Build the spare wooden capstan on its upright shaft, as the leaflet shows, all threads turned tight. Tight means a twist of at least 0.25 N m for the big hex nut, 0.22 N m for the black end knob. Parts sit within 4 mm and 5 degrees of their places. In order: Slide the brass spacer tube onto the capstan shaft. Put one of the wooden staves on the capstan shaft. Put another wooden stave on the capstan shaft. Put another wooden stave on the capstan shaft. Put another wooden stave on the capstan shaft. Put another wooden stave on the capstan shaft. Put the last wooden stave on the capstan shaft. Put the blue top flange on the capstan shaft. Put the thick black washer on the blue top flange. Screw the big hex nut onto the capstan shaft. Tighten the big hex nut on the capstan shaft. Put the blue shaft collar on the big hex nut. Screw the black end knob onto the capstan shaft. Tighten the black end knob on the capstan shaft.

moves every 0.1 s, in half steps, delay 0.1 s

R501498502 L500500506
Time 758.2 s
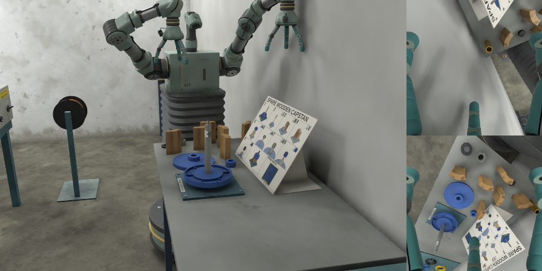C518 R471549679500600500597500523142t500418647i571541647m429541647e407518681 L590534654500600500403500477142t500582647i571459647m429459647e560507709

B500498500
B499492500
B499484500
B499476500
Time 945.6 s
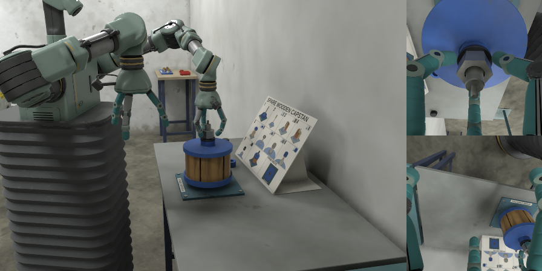C518 R454571488500600500515500599142t500418647i571541647m429541647e405531443 L505600569500600500429500429050t500533647i529484647m470483646e474518629

Lt500494500i495503500m504502500
Lt500494500i495503500m504502500
Lt500499500i495503500m504502500
L499496502i499500499m504502500
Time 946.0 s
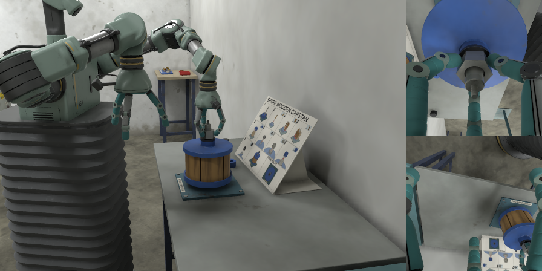C518 R454571488500600500515500599142t500418647i571541647m429541647e405531443 L505600569500600500429500429039t500527647i524486647m475486646e474518629

Li500500499m504502500
Lt500493497i493504497m505503498
Lt500483494i481511492m516509493
L498498501500506500500t500478491i475515487m522512488
L497498503500546500500
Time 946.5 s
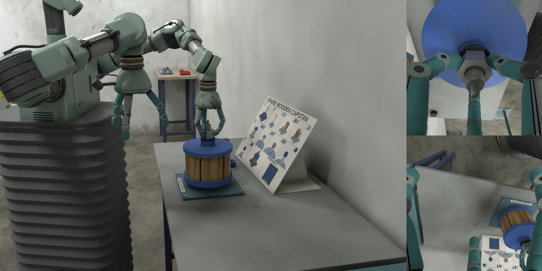C518 R455571488500600500515500599142t500418647i571541647m429541647e405531443 L505600569500600500429500429035t500526647i522487646m478487646e474518629

L497496503500590500500
L497496503498622501500t500481492i478515488m522512488
L499498504498632501500
L499496502500634500500
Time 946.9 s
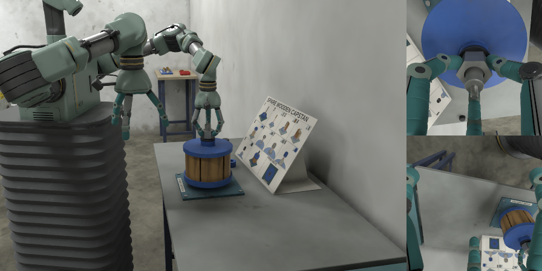C518 R455571488500600500515500599142t500418647i571541647m429541647e405531443 L505600569500600500403500475035t500525647i521486646m477487646e477525632

L499496502499634498500
L499496502499634498500
L499496502500636500500
L499496502500636500500i478516488
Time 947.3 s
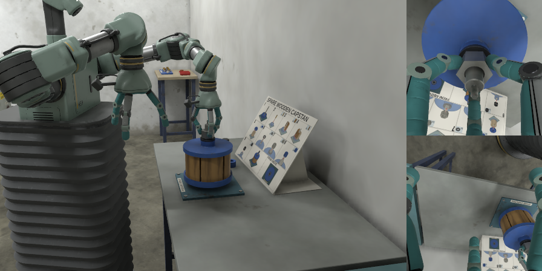C518 R454571488500600500515500599142t500418647i571541647m429541647e404531443 L505600569500600500416500554035t500525647i521487646m478487646e479533634

L499498502500636500500
L499498502500634500500
L499498502500636500500
L499496502500636500500
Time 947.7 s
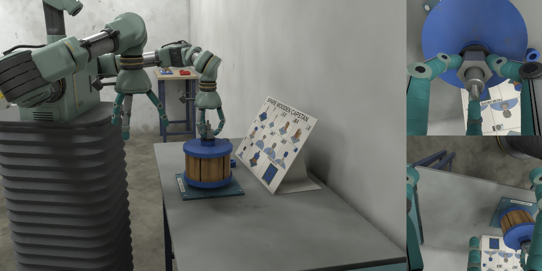C518 R454571488500600500515500599142t500418647i571541647m429541647e404531443 L505600569500600500483500599035t500525647i522487646m478487646e480541635

L499496502498636501500t500480491i477516487m523513488
L499496502498634499500t500481492i478516488m521512489
L499498502499634498500
L499498502499636498500t500480491i476517487m523513488e501552487
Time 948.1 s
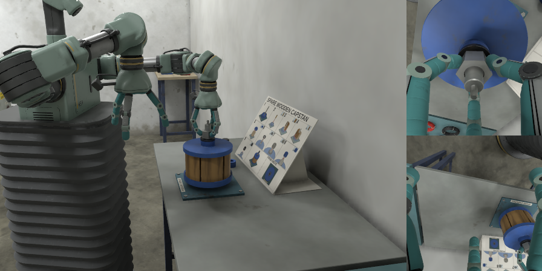C518 R455571488500600500515500599142t500418647i571541647m429541647e404531443 L505600569499600500561501579035t500525647i522487646m478487646e481549635

L499496502500636500500t500481492i478516488m521512489
L499496502500636500500
L499496502500634500500
L497496503499636498500e496550480
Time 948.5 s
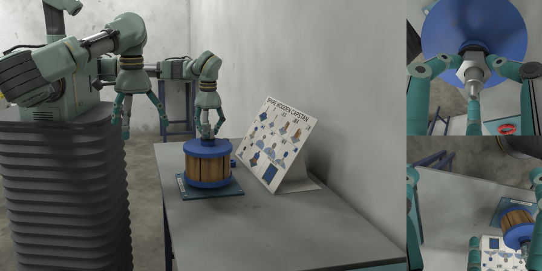C518 R454571488500600500515500599142t500418647i571541647m429541647e405531443 L505600569500600500600500509035t500525647i522487646m478487646e481557633

L499498502498636499500t500479490i475518485m524514486e497538484
L499498502498636501500t500480491i477517486m523513487e497524490
L499496502500634500500t500481492i478516488m521513488e498506494
L499496502500634500500t500479490i475518485m524514486e500502492
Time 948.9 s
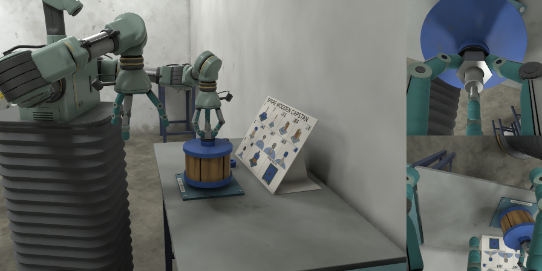C518 R454571488500600500515500599142t500418647i571541647m429541647e405531443 L505600569500600500574500433035t500525647i522487646m478487646e480562632

L499496502500628500500t500481492i478516488m522512488e498506494
L499496502498590501500t500480491i477517487m523513487
L499496502498546501500t500478489i474519484m526515484
Lt500475488i472520482m529516482
